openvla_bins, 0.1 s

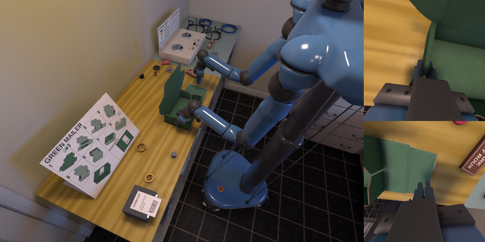R 123 -298 1415, -6 60 80, 2 -80 60, 8. L -32 9 1216, -45 40 80, 39 -72 58, 13. Base. Camera 1003, 3 -62 -79

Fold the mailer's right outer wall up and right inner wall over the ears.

130 125 134 127 137 139 24 128 128 128 128 128 128 23 128 128 128
